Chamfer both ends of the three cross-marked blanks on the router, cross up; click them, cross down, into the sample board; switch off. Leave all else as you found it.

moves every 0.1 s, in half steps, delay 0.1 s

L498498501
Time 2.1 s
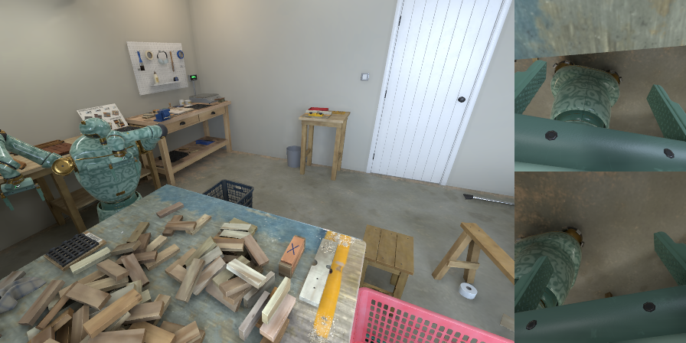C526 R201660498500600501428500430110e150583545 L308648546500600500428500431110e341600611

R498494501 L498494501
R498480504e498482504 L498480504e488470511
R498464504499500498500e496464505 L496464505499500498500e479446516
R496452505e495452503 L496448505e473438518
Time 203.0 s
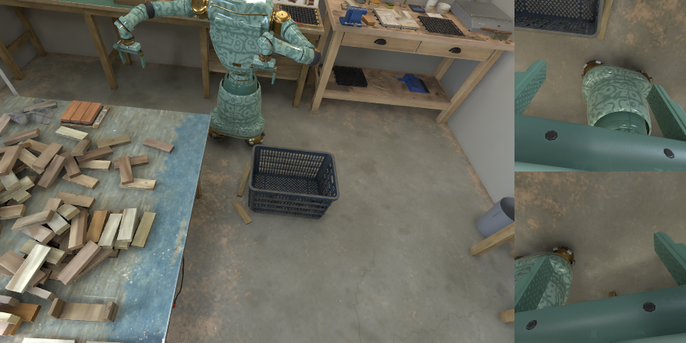C551 R348736621500600500402500521110e359688692 L532723587500600500402500519110e598690607

B491512497
hold
B498502499
B498504498
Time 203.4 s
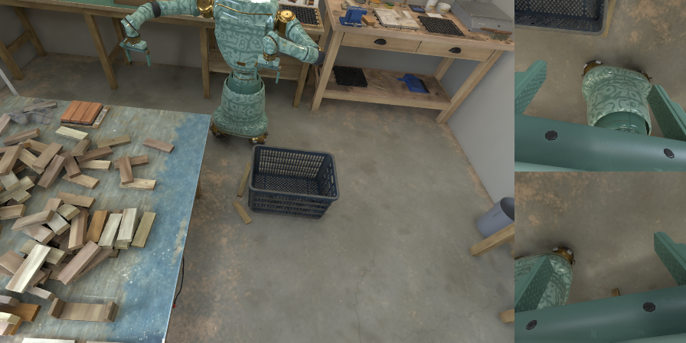C551 R354736626500600500402500522110e365688696 L537723590500600500402500520110e603690609

B498507497
B497510497
B495513496
B494516494
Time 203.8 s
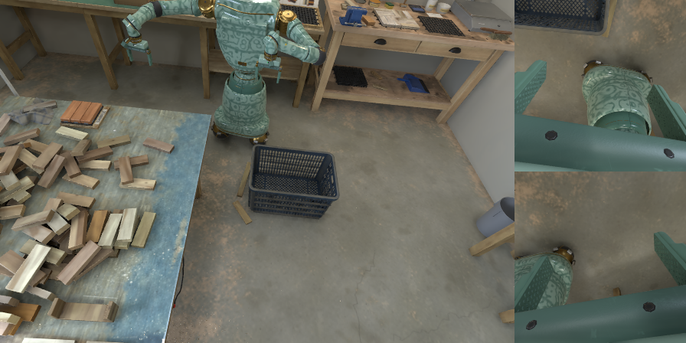C551 R356736627500600500403500523110e368688698 L539723590500600500402500521110e605690609

B493519493
B492522493
B491525492
B490528490
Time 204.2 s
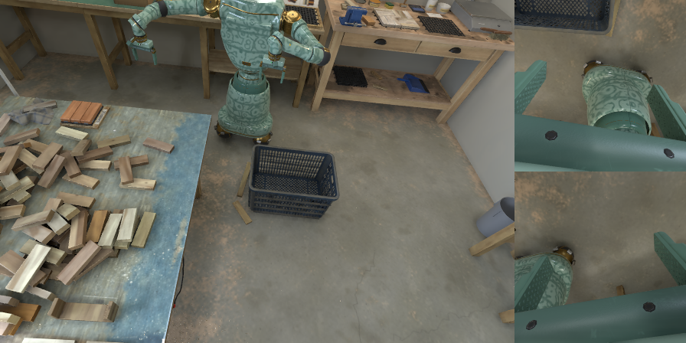C551 R362736631500600500403500524110e376688702 L544723591500600500403500522110e611690608

B489531489
B487534489
B486537488
B486540486
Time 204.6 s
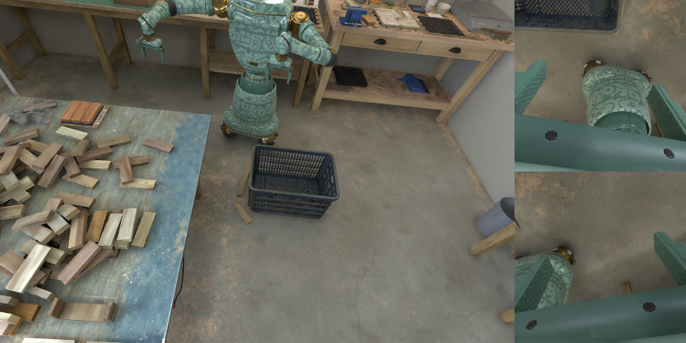C551 R374736638500600500404500527110e390688708 L554723592500600500403500525110e622690607

B485542485
B484544485
B483547485
B483549484
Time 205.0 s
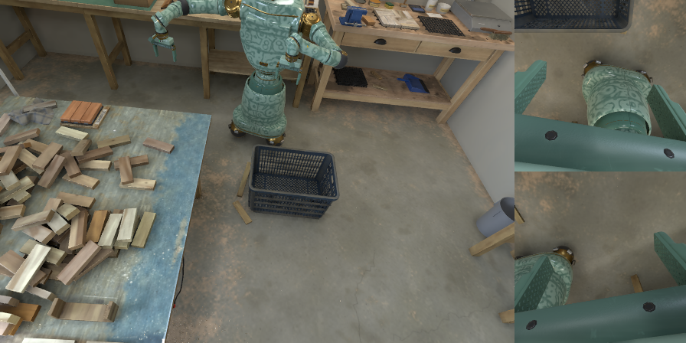C551 R389736646500600500405500532110e408688715 L568723593500600500404500529110e636690605

B482550483
B481553482
B481555481
B480556481
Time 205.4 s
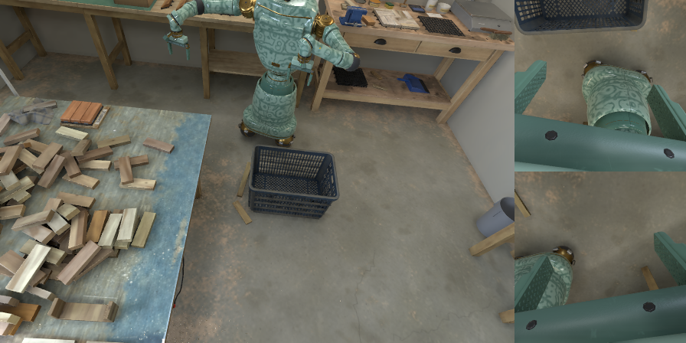C551 R409736655500600500407500536110e431688723 L584723593500600500406500534110e653690601

B480558480
B479559480
B479560480
B478561480
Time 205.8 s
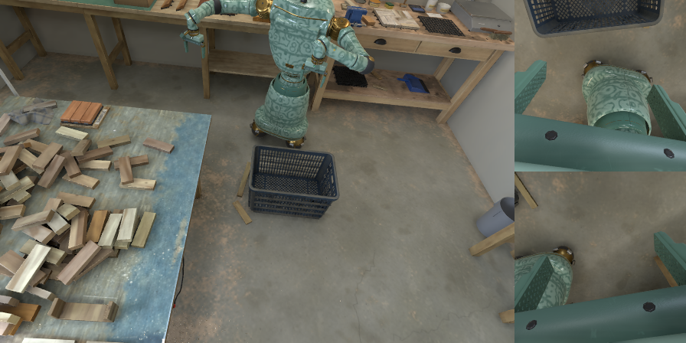C551 R431736664500600500409500542110e458688731 L603723592500600500408500540110e672690596

B478562479
B478563478
B478563478
B478564479
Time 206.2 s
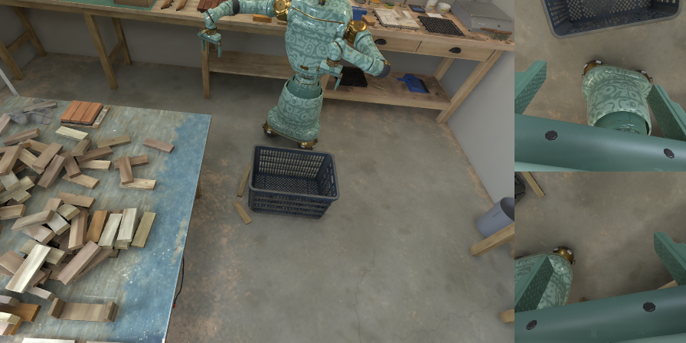C551 R456736672500600500412500547110e487688737 L623723589500600500411500545110e692690589

B477564479
B477564478
B478563478
B478564478
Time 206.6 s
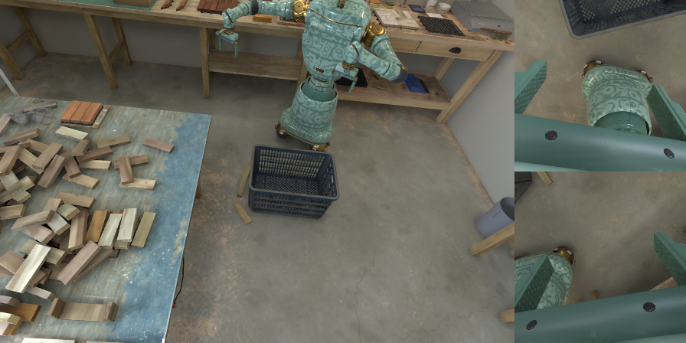C551 R482736679500600500415500553110e517688742 L644723586500600500414500551110e712690581

B478563479
R502498500 B478562479
B478562479
B478561479
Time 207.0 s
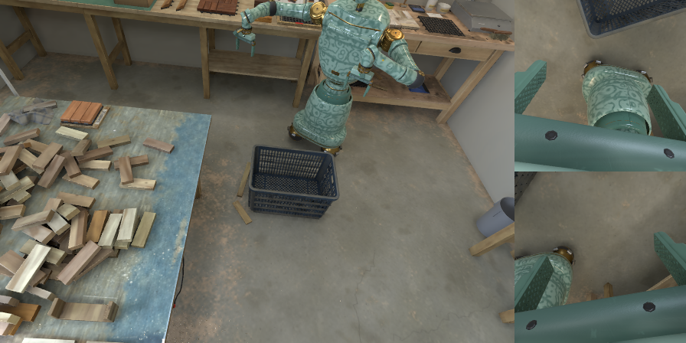C551 R509736684500600500419500558110e547688745 L664723581500600500417500556110e732690572

B478560480
B479559481
B480558480
B480556481
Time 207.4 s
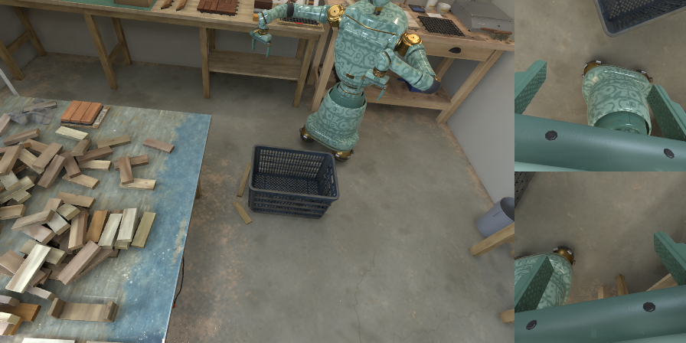C551 R534736687500600500422500563110e576688746 L682723575500600500421500561110e750690562

B481554482
B482552482
B482550483
B482548484
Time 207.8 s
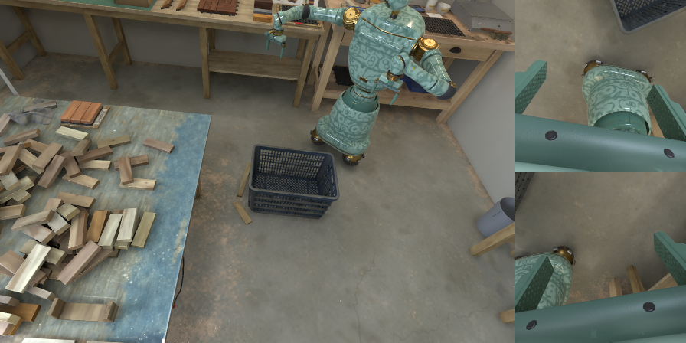C551 R557736689500600500426500567110e602688745 L699723568500600500424500566110e766690552

B483547484
B484545485
B485541486
B486539487
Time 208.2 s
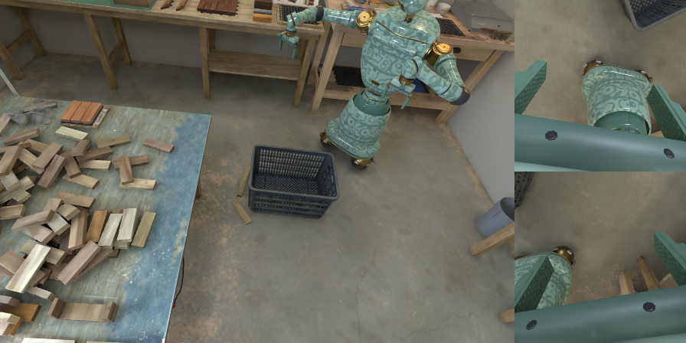C551 R577736690500600500429500571110e625688743 L713723562500600500428500569110e779690543

B487537487
B488534488
B489531490
B490528491
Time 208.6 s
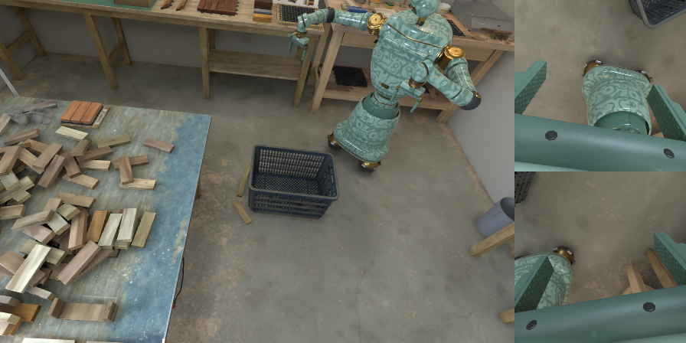C551 R593736689500600500432500573110e642688741 L724723557500600500430500572110e789690535

B491525491
B492522492
B493519494
B494516495
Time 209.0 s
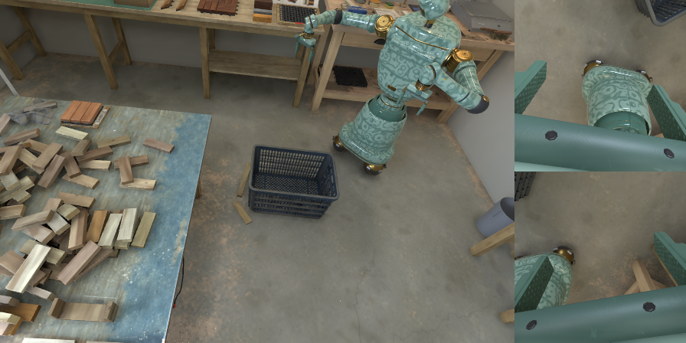C551 R603736689500600500434500575110e655688739 L731723553500600500432500574110e796690529

B495513496
B496510497
B498506498
B499503498
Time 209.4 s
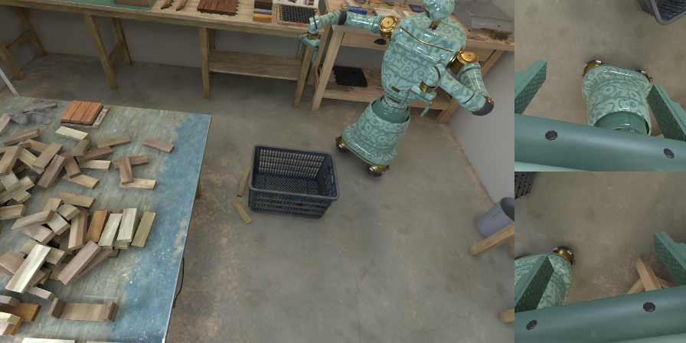C551 R609736688500600500435500576110e661688738 L735723551500600500433500574110e800690526

hold
B501502500
B503503499
B504505498
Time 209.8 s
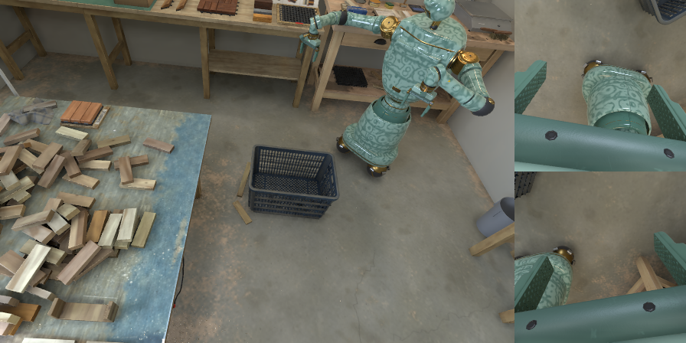C551 R610736688500600500435500576110e662688738 L736723551500600500433500575110e800690525

B505507498
B506508498
B507510497
B508512496
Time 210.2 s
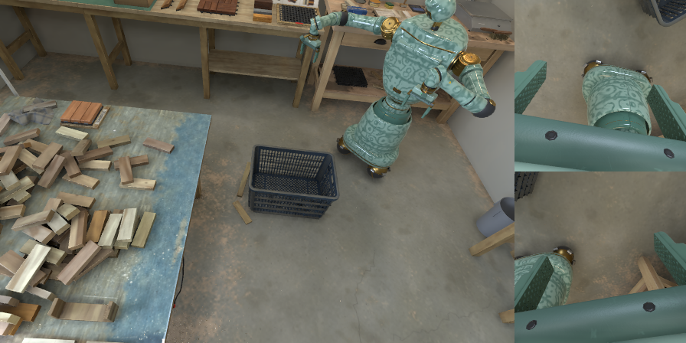C551 R610736686500600500435500576110e663688735 L735723547500600500434500575110e799690522

B510513496
B511515496
B512517495
B513518494
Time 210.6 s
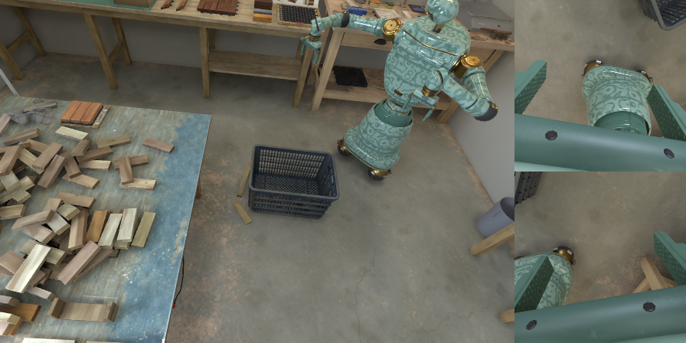C551 R611736681500600500436500577110e664688730 L734723541500600500435500576110e798690515

B514519494
B515521494
B516523493
B517524493
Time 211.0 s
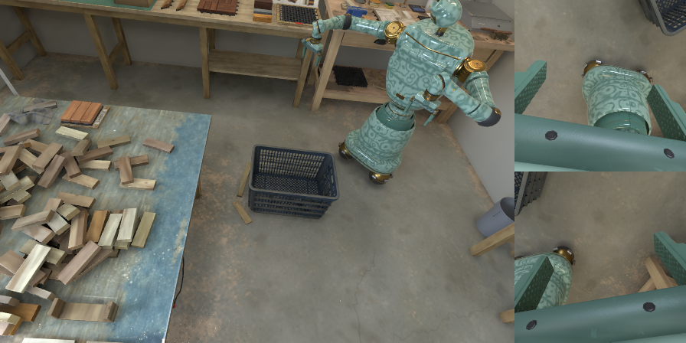C551 R612736674500600500438500578110e666688722 L733723532500600500436500577110e797690505

B518525493
B519526492
B520527491
B521529491
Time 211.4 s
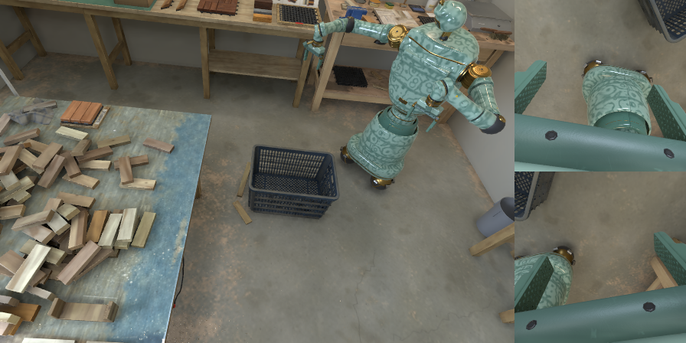C551 R614736665500600500439500580110e669688711 L732723520500600500438500578110e794690492

B522530491
B523531491
B523532491
B524533490
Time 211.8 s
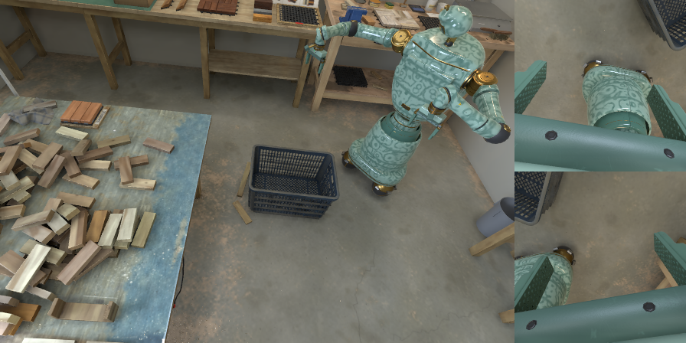C551 R615736654500600500442500581110e671688699 L729723506500600500440500580110e791690476

B525533489
B525534489
B526535490
B526536490
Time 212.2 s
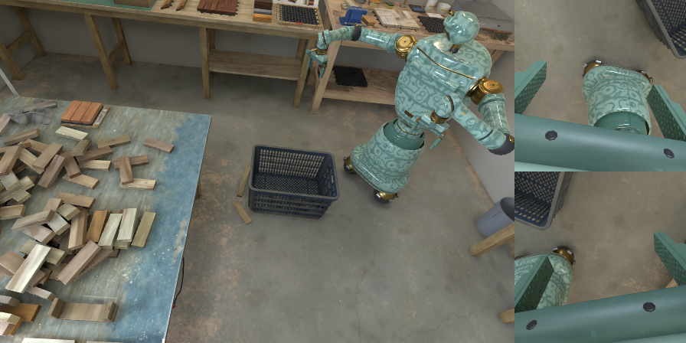C551 R616736641500600500444500583110e674688685 L725723490500600500442500582110e787690458

B526537489
B527537488
B528537488
B528538489
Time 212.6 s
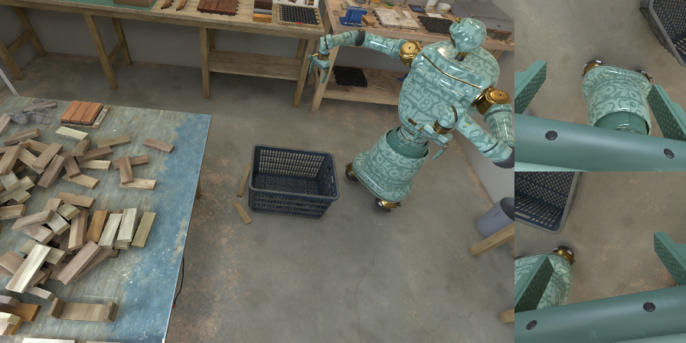C551 R618736628500600500447500585110e676688669 L722723473500600500445500584110e782690439

B528538489
B528538488
B528539488
B528539488
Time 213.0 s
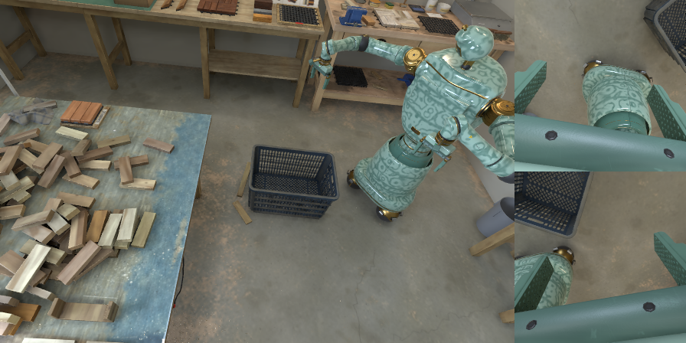C551 R618736613500600500450500586110e678688653 L717723455500600500448500585110e775690419

B528539488
B528538489
B528538489
B528538488
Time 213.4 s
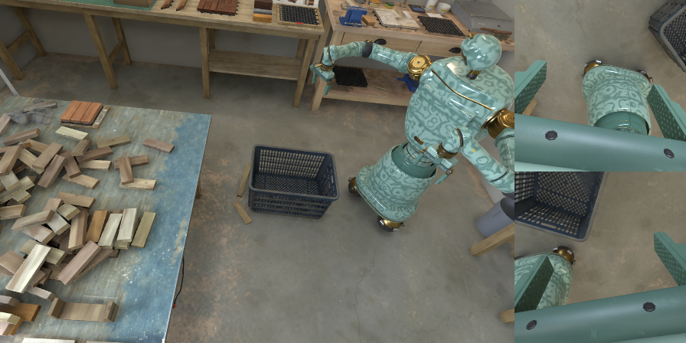C551 R618736599500600500453500588110e680688636 L711723437500600500451500587110e769690399

B528538488
B527538489
B527537489
B527536489
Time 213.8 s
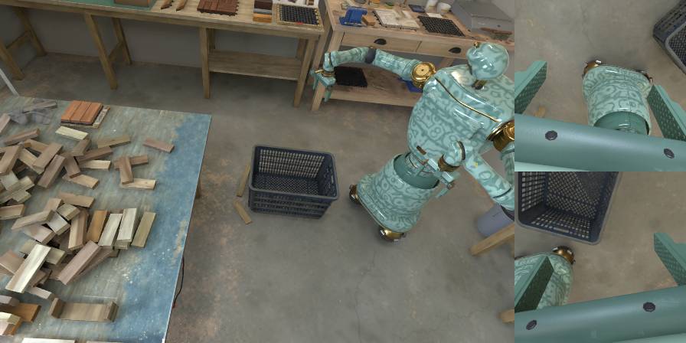C551 R618736585500600500456500590110e680688620 L705723420500600500454500589110e761690380

B526536489
B526536489
B525535490
B525534490
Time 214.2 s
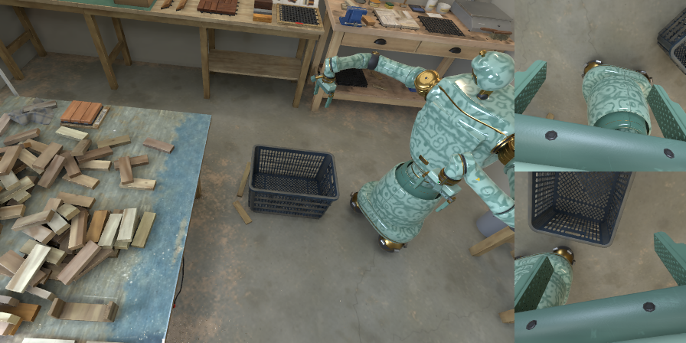C551 R617736571500600500459500591110e681688604 L699723404500600500457500590110e753690362

B524533490
B523532490
B523531491
B522530491
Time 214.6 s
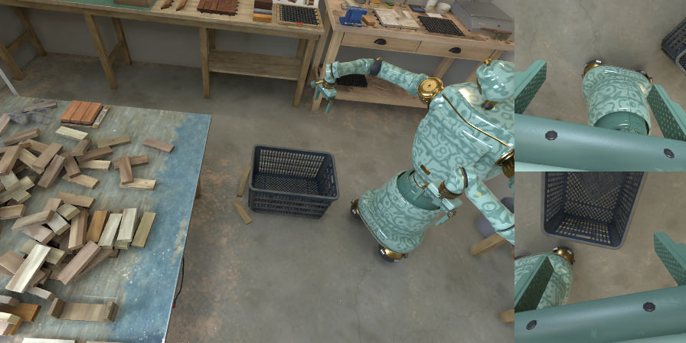C551 R616736559500600500462500592110e680688590 L692723389500600500460500591110e746690346

B521529491
B520528491
B520526492
B519525492
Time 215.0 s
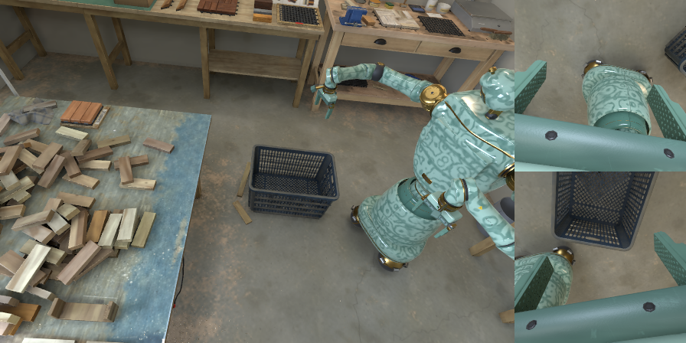C551 R614736548500600500464500593110e680688577 L687723376500600500462500593110e739690331

B517524493
B516523493
B515521494
B515520494
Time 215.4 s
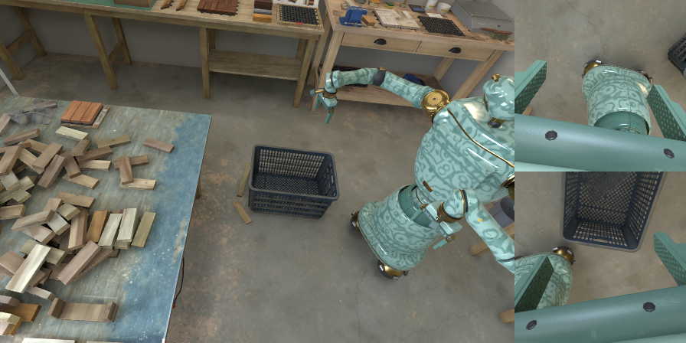C551 R613736539500600500466500594110e679688567 L681723366500600500464500593110e733690320

B514518494
B512517495
B510515496
B510514496
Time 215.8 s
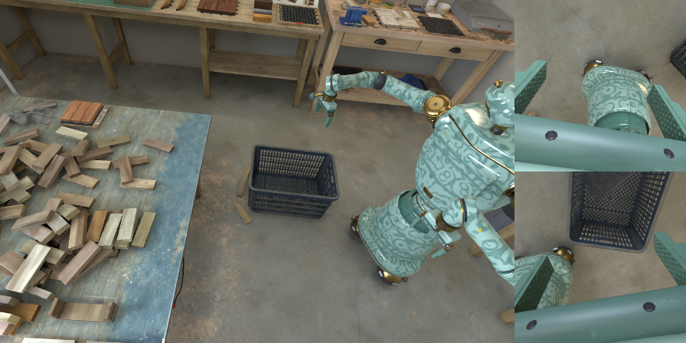C551 R611736532500600500468500595110e678688559 L677723358500600500466500594110e728690311

B509512496
B508511497
B506509497
B505507498
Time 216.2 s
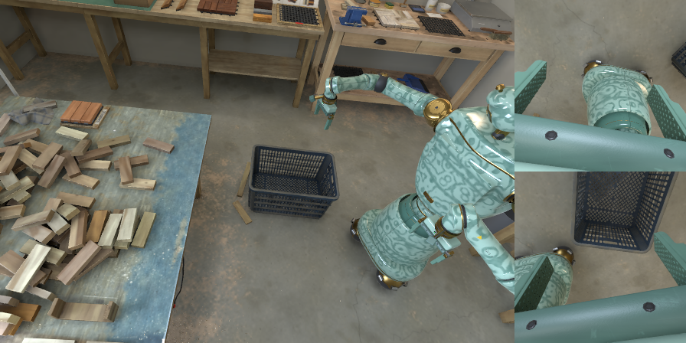C551 R610736528500600500469500595110e678688554 L674723353500600500467500594110e724690305

B504505499
B503504499
hold
hold
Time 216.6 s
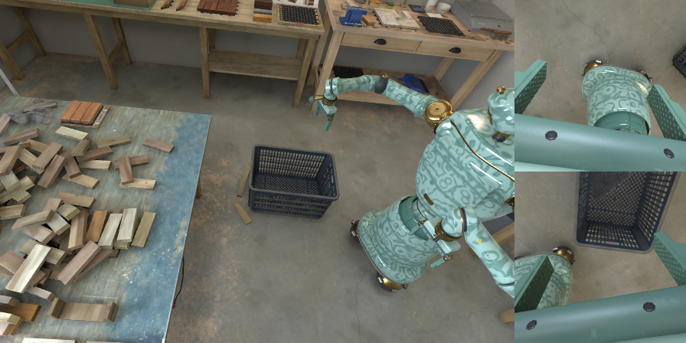C551 R610736525500600500469500595110e677688551 L673723350500600500467500594110e723690302

hold
B501500499
B503501499
B504501499
